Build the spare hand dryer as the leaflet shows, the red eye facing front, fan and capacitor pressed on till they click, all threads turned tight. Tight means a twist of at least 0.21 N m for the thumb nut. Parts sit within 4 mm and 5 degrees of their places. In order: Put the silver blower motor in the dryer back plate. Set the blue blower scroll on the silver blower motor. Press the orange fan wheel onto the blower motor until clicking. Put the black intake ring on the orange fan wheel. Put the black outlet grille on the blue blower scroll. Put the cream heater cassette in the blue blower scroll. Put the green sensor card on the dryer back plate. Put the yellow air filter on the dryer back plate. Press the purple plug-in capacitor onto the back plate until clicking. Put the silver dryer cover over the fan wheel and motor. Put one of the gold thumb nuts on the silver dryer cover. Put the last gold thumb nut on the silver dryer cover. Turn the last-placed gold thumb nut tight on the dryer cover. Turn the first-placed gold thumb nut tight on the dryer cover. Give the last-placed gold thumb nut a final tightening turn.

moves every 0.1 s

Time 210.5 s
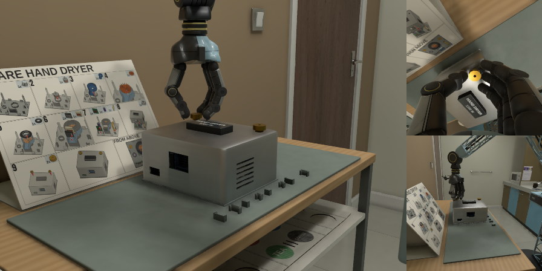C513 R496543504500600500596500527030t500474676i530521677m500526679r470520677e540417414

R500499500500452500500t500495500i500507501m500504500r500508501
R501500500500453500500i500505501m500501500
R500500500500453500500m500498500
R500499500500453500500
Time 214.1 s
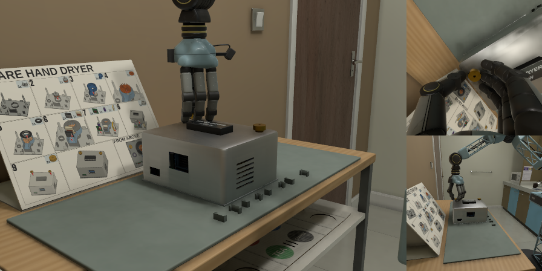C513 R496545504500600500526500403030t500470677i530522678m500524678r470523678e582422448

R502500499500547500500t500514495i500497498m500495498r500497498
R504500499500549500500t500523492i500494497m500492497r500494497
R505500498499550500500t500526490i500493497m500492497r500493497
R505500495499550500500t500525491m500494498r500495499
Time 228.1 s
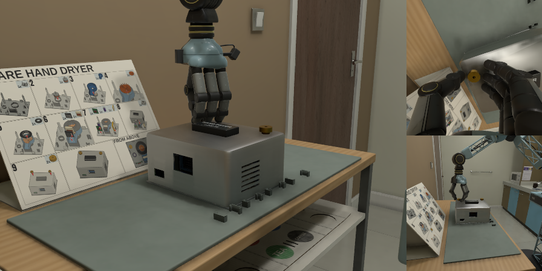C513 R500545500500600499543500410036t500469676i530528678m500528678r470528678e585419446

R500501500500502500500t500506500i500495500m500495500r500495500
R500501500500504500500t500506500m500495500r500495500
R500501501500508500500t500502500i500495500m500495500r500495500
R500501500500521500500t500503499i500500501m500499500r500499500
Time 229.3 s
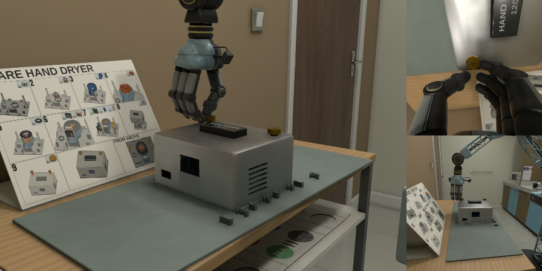C513 R499545502499600500416499445005t500486673i530517676m500514675r470514675e573414436

R506500489498552499500i500494499m500498500r500498500
R501499496499551499500t500488505i500505503m500507503r500507503
R500500494498550499500t500484506m500507503
R499501491499535499500t500481507
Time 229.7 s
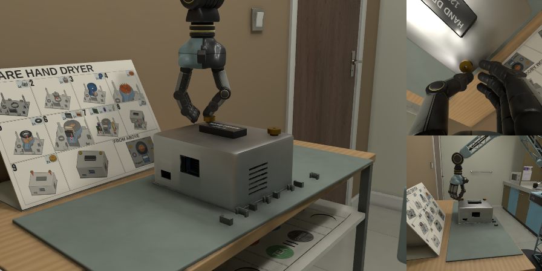C513 R500544503500600500401500513010t500485673i530519678m500519678r470519678e567412430

R500499498501492500500t500482505 B500500500
R500500497t500483505i500501500
Rt500485504
hold
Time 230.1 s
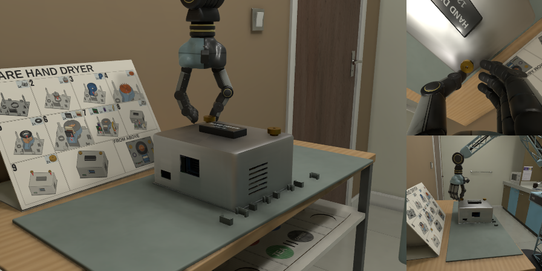C513 R500544503499600501400499499027t500470678i530520678m500520678r470520678e567412430

Rt500496500
Ri500502500m500503500r500503500
R500497500t500496499i500506500m500506500r500506500
R500492500t500494499i500508500m500508500r500508500
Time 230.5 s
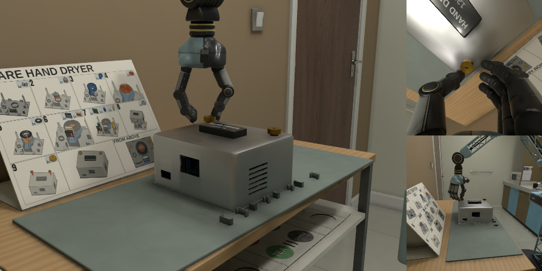C513 R500543503499600501400499499034t500466678i530524678m500523678r470524678e567412430

R501484499500497500500t500499498
R502481499500493500500t500503499m500504500
R503486497500484500500t500505499
R504494496499476499500
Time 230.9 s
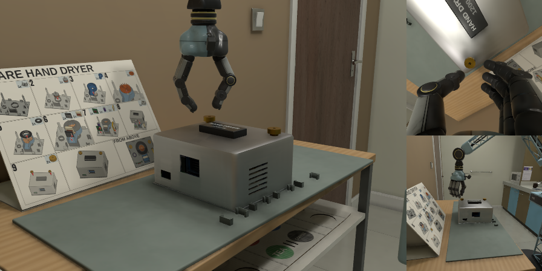C513 R501537502499600501402500482038t500467676i530528678m500529678r470528678e570410428

R505499495499471499500
R505500495499470499500
R505500493500470500500
R505500494500470500500
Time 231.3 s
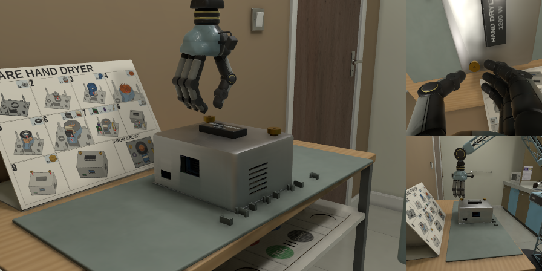C513 R503537499500600500419500441037t500469676i530528678m500529678r470529678e575409430

R505499494499471499500
R505500495499474499500
R504501497500482500500
R502500498500489500500
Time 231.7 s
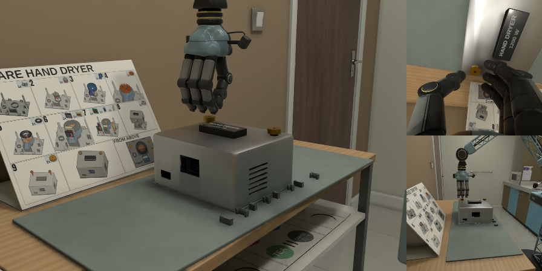C513 R505537497500600500441500419037t500469676i530528678m500529678r470529678e579409432

R500499499500494500500
hold
hold
R501500500
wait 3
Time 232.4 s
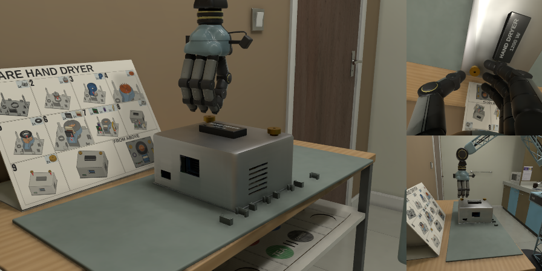C513 R505537497500600500446500416037t500469676i530528678m500529678r470529678e580408432

R499503500
R499508500
R499513500500499500500
R499515500
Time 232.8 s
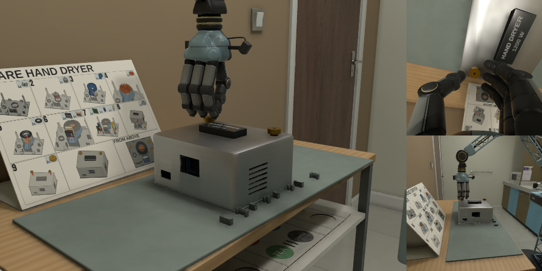C513 R505541497500600500446500416037t500469676i530528678m500529678r470529678e579410433

R500513500
R500509500
R500505499
hold
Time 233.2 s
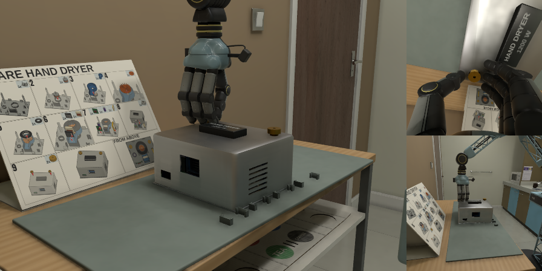C513 R504545497500600500446500416037t500469676i530528678m500529678r470529678e578411435

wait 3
Rt500504500i500496500m500496500r500496500
R500500500t500506500i500495500m500495500r500495500
Ri500495500m500495500r500495500
Rt500506500i500495500m500495500r500495500
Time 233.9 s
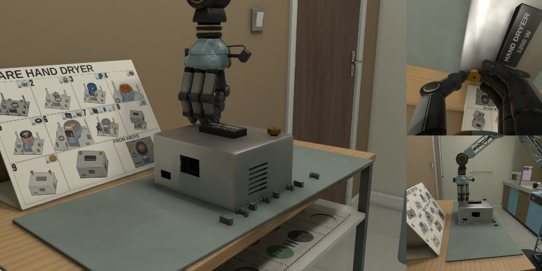C513 R504545497500600500446500416030t500472676i530525678m500525678r470525678e578411435

Rt500503499i500499499m500499499r500499499
Rt500507498i500497499m500497499r500497499
Rt500511496i500496498m500494498r500496498
Rt500512495i500495498m500492498r500495498
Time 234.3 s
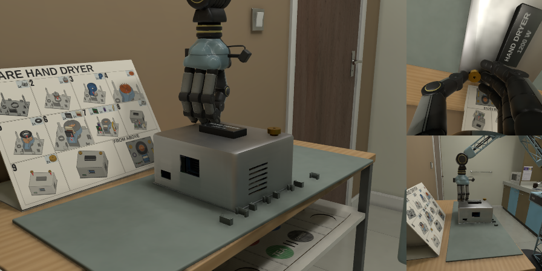C513 R505545497500600500446500416025t500476676i530520677m500524678r470521677e578411435

Rt500512496i500495499m500491498r500495499
hold
R499499499500502500500
R499500499500506500500t500512496i500498500m500489497r500498500
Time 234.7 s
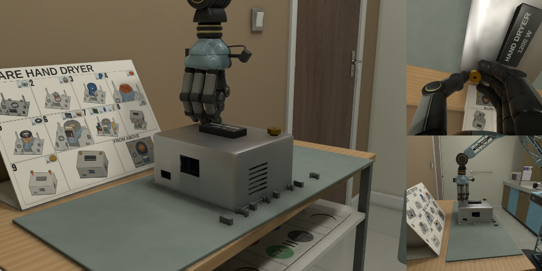C513 R505545497500600500445500416024t500477675i530516676m500524678r470516676e578411435

R499500499500511500500
R499499499500517500500
R499499499500522500500
R499499499500526500500
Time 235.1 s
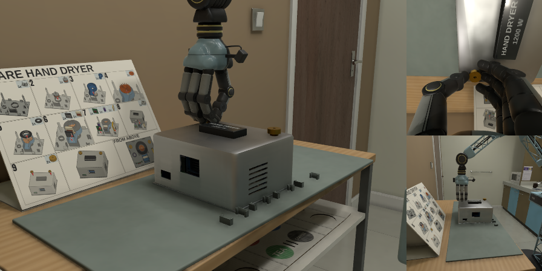C513 R505545497500600499427500431024t500477675i530514676m500524678r470515676e576411433

R499499499500528500500
R498499499500529500500t500508498i500501501m500490498r500501501
R498499499501523500500
R498499499501512500500i500501500r500501500
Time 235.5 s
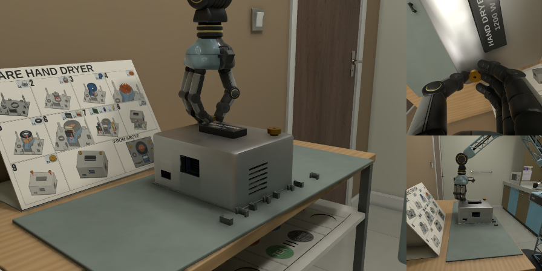C513 R505545497500600499407500464024t500477676i530515677m500524679r470516677e573410430

R499500500t500506498i500502500m500494498r500502500
Rt500502499i500504501m500496499r500504501
hold
R499500499500503500500t500505498i500501500m500494498r500501500
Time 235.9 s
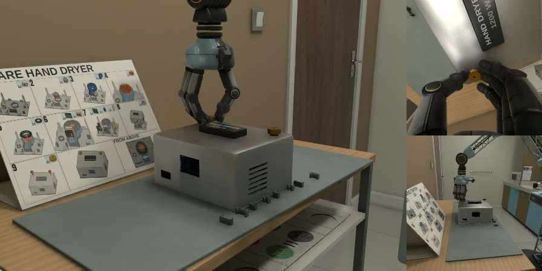C513 R504545497500600500406500467025t500475676i530518677m500523679r470519677e572410430

R500500499500507500500t500509497i500498499m500493497r500498499
R500500499500513500500t500512496i500496499m500492497r500496499
R500500500500520500500t500513496i500496499m500491498r500496499
R499499500500528500500m500491497
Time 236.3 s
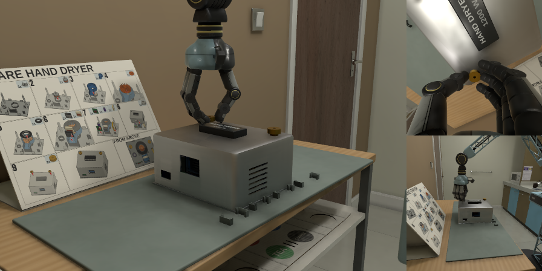C513 R505545497500600500401500485023t500477676i530515676m500523678r470516676e571409428

R499499500500535500500
R499499500500540500500t500506499i500502501m500494499r500502501
R499499500500541500500t500501500i500505501m500496499r500505501
R499499500500541500500t500501500
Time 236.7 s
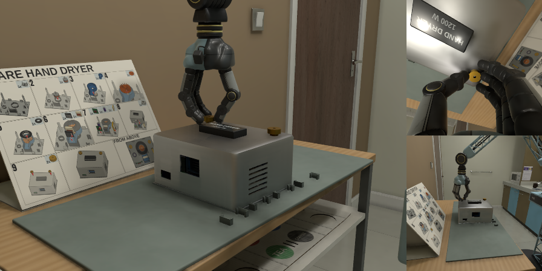C513 R505545497500600499408500540023t500477676i530516677m500523679r470516677e566409425

R499500500500541500500i500503501r500503501
R500500500500541500500
R500500500500541500500t500505498i500499500m500495499r500499500
R500500500501541500500t500506498
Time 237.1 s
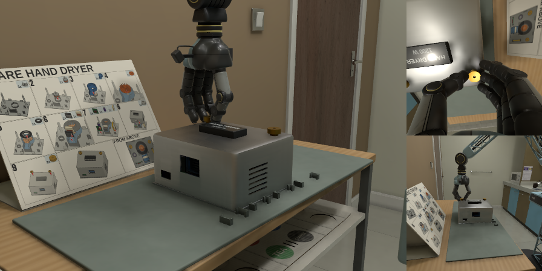C513 R504545497500600499441501581024t500476676i530519678m500523678r470520678e560409421

R500500500501541500500
R500499500500541500500
R500500500500540500500t500504499
R500500500500540500500
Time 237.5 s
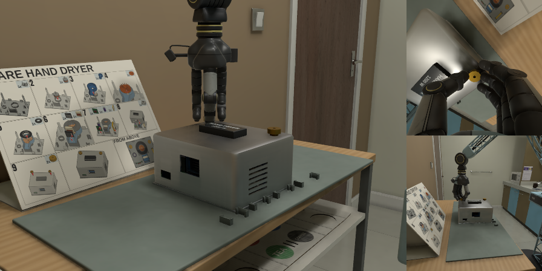C513 R504545497500600500506500600023t500477676i530518677m500523679r470518677e555409416

R500499500500541500500t500503499m500496499
R500500501500541500500t500501499i500501500m500497499r500501500
R500500500500540500500
R500500500500540500500t500502499
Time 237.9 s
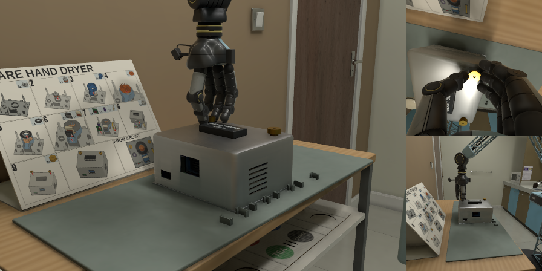C513 R504545497500600500562500579024t500476676i530519677m500523679r470519677e549410412

R500500500500541500500t500505499i500499500m500495499r500499500
R500499500500541500500t500508498i500497500m500493498r500497500
R500500500500540500500t500512496i500495499m500491497r500495499
R500500500500540499500t500510496i500497499r500497499
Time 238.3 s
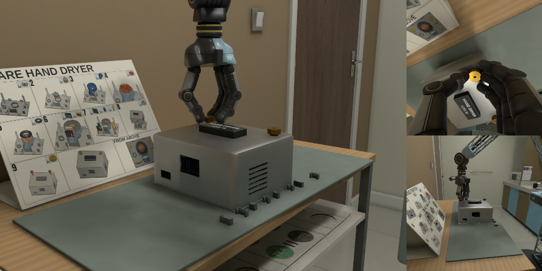C513 R504545497500600500596500529023t500477676i530516677m500523679r470517677e543412408

R500500500500541499500t500507498m500493498
R501499500500541500500t500505498i500501500m500494498r500501500
R501499499500540500500t500503500i500502501r500502501
R501500499500531500500i500503501m500494499r500503501
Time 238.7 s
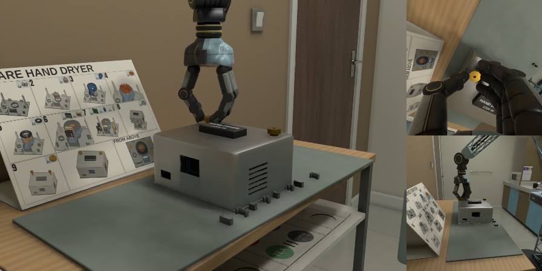C513 R504545497500600500595500469023t500477676i530516677m500523678r470516677e537415404

R500500499500515500500t500503499m500495499
R500500500500504500500t500503499
R500500500m500496499
Rt500502499i500501500r500501500
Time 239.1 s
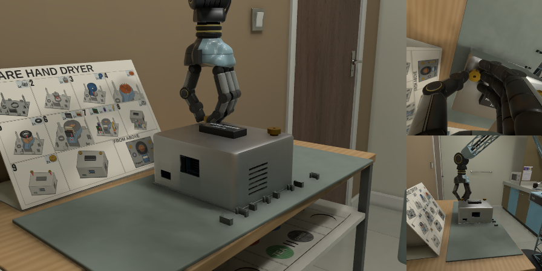C513 R504545497500600500590499456024t500476676i530518677m500523679r470518677e535416403

R500500500500497500500t500501499m500498499
R500500500500494500500t500501500i500499500m500499500r500499500
R500499500500483500500t500499500i500501500m500501500r500501500
R501498500500466500500
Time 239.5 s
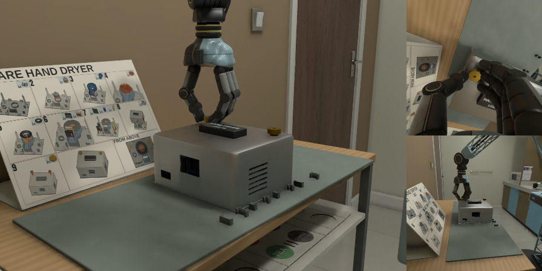C513 R504545497501600500593499463025t500476676i530518677m500524679r470518677e537415404

R501497500500455500500t500499500i500502500m500501500r500502500
R500496500500451500500t500498500i500502500m500501500r500502500
R500497500500451500500t500495500i500505500m500505500r500505500
R500498500500453500500t500493499i500508500m500507499r500508500
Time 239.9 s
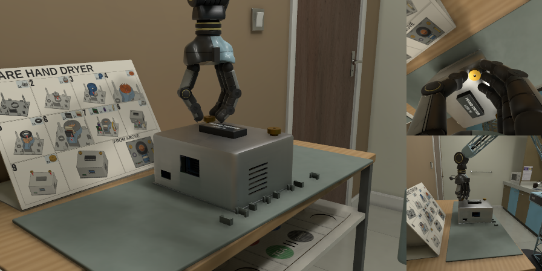C513 R504543497501600500593499536030t500473677i530521678m500526679r470521678e544412408

R501499500500454500500t500495499i500508500m500504499
R500500500500454500500t500498499m500501499r500505500
R501500500500454500500m500499500
R500500500499454500500
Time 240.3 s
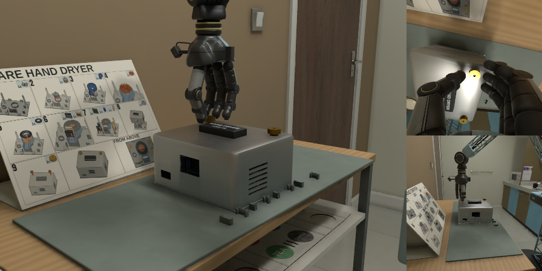C513 R504543497501600500549499587038t500469676i530528678m500530678r470528678e551410413

R500500500499453500500m500499500
R500500500500453500500
R501500500500454501500
R501499500500454501500
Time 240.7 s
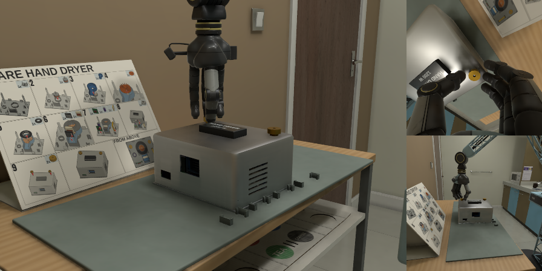C513 R504543497500600500481500598037t500469675i530529678m500529678r470528678e558409417

R501500501500454500500
R500500500500454500500
R500500500500454500500
R501500500500454500500
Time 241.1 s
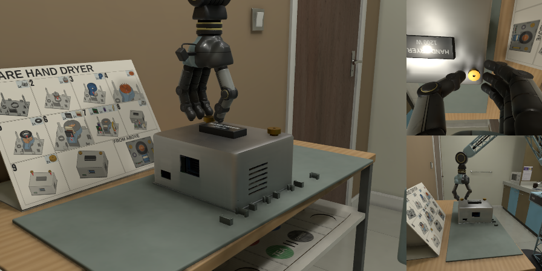C513 R504543497500600500423500563037t500469675i530529678m500529678r470528678e564408422

R500500500500453499500
R500500500499453499500
R500500500499454500500
R500501500500454500500
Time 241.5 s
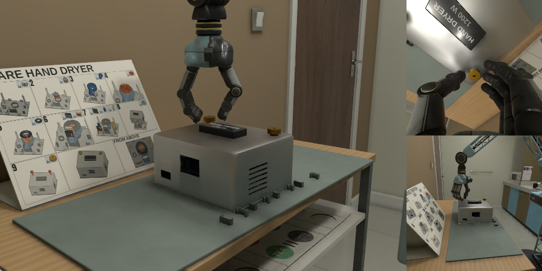C513 R504543497501600499400501507037t500469675i530529678m500529678r470528678e570409427

R500502500500452500500
R500504500500451500500
R500504500500452500500
R500503500500461500500
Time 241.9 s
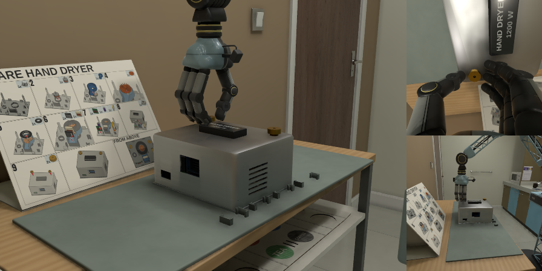C513 R504544497501600500420500440037t500469675i530529678m500529678r470528678e576411433

R500501500500473500500
R501501500499485500500
hold
R500501500500499500500
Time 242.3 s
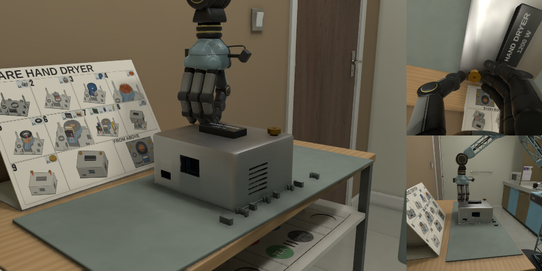C513 R504545497500600499446499416037t500469675i530529678m500529678r470528678e578412435

hold
hold
Rt500503500i500497500m500496500r500497500
Rt500504500m500495500r500496500
Ri500496500
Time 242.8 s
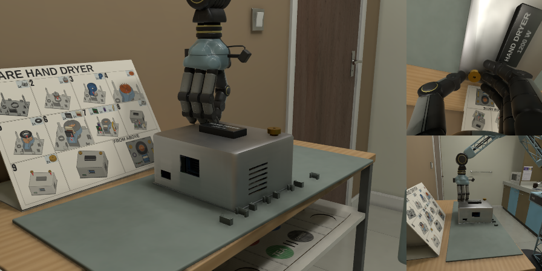C513 R504545497500600499446500416032t500471675i530527677m500526678r470526678e578412435

Rt500504500i500496500m500495500r500496500
R499500499t500504500m500495500r500496500
Ri500496500m500500501
R500501500t500499500i500501500m500499500r500501500
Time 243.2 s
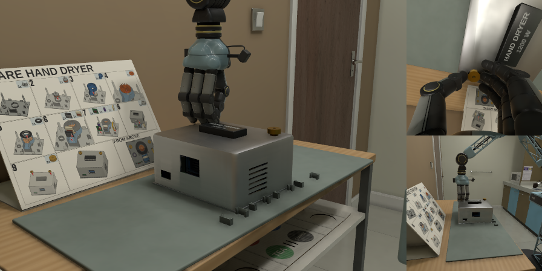C513 R504545497500600499446500416026t500474675i530523677m500523678r470522678e578412435

Rt500505499i500499500m500498499r500499500
Rt500510497i500497499m500495498r500497499
Rt500513496i500495499m500493498r500495499
Rt500511496
Rt500511496i500496499m500491498r500496499
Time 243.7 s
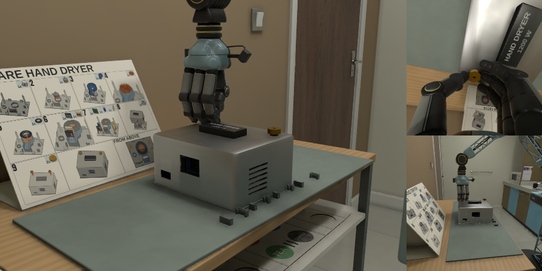C513 R504545497500600499446500416023t500477675i530519677m500523678r470519677e578412435

R500500499500503500500r500497499
R500500499500507500500m500490497
R499500499500512500500r500498500
R499500499500518500500
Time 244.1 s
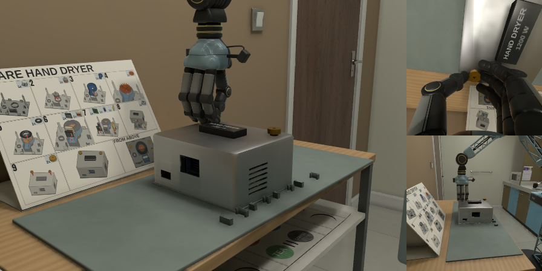C513 R504545497500600499438499421023t500477675i530517676m500523678r470516676e577411434

R499500499501526500500
R499500499501533500500
R499500499500536500500
R499500500500537500500
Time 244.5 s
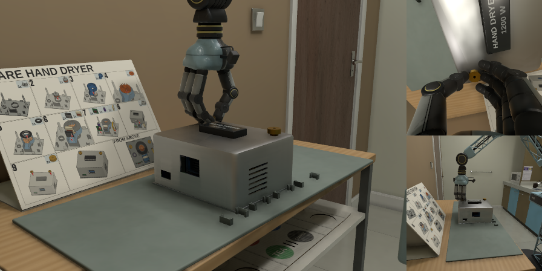C513 R504545497500600499410500456023t500477675i530516676m500523678r470515676e574410431

R499500499500527499500
R499500499500512499500
R499500500500503500500
hold
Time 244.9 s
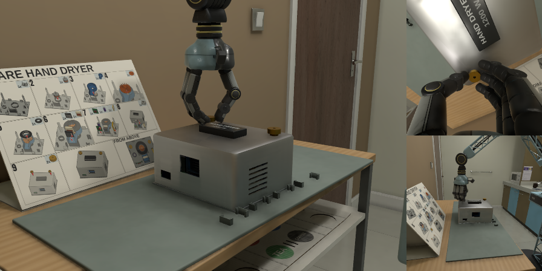C513 R505545497500600499402500479023t500477675i530516676m500523678r470515676e571410429

hold
R499500500500503500500
R499500500500508500500
R499500500500515500500
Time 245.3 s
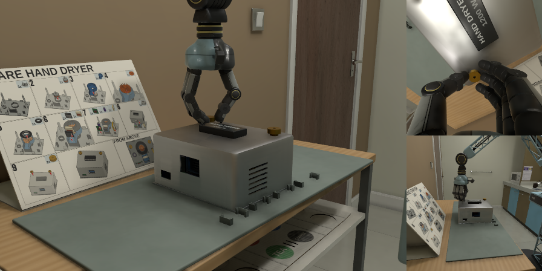C513 R505545497500600499401500484023t500477675i530516676m500523678r470515676e571410429

R499500500500522500500
R499500500501530499500
R499500500501538499500
R499500500500542500500
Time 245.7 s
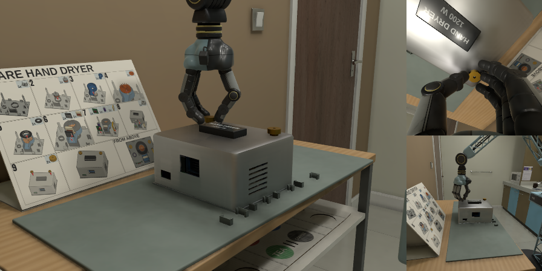C513 R504545497501600500404501527023t500477675i530516676m500523678r470515676e567409426

R499500500500543500500
R499500500500543500500
R499500500500543500500
R499500501500543500500
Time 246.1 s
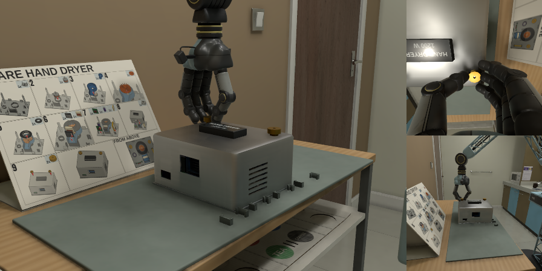C513 R504545497500600499438501579023t500477675i530516676m500523678r470515676e561409421

R499500501500543499500
R499500500500543499500
R500500500500543500500
R500500501500544500500
